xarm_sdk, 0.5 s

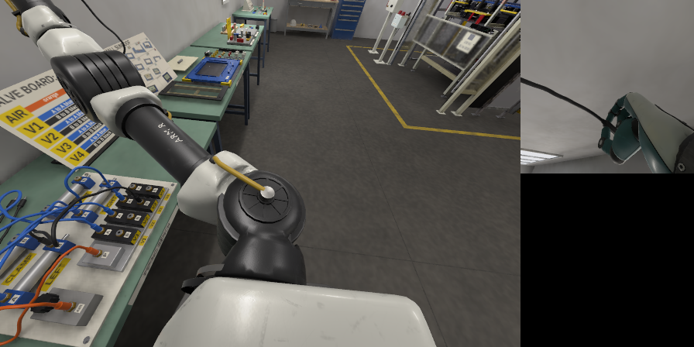R 578 -715 689, 10 -96 25, 96 16 22, 1, tips 18 34 106, 19 56 107, 7 45 63, -10 43 56, -22 42 51. Base. Head -85 49. Camera 19 -84 577, 3 -65 -76, -100 -9 4
arm.set_servo_cartesian([577.6, -714.8, 688.6, 41.2, 70.6, -41.1])
arm.set_gripper_position(13)
arm.move_thumb(18.3, 34.2, 106.1)
arm.move_index(18.8, 56.4, 106.7)
arm.move_middle(6.7, 44.9, 62.5)
arm.move_ring(-10.2, 43.3, 55.8)
arm.move_little(-22.0, 41.5, 50.9)
base.move(0.0, 0.0, 0.0)
head.move(-84.9, 48.9)

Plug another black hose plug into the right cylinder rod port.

arm.set_servo_cartesian([572.5, -721.4, 701.6, 44.9, 71.3, -35.2])
arm.set_gripper_position(4)
arm.move_thumb(19.4, 45.2, 102.1)
arm.move_index(21.8, 42.4, 96.6)
arm.move_middle(6.7, 45.9, 61.5)
arm.move_ring(-10.2, 44.3, 54.8)
arm.move_little(-22.0, 42.5, 49.9)
